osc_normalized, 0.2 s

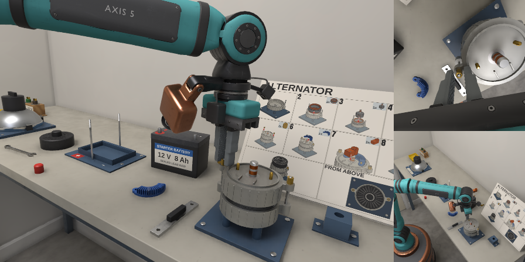R 594 -314 129, 0 0 -100, -15 -99 0, 17. Base. Camera 214 -583 318, 71 65 -29, 69 -72 5

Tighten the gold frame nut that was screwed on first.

[-0.001, 0.005, 0.001, 0.000, 0.000, 0.000, 0.54, 0.000, 0.000, 0.000]
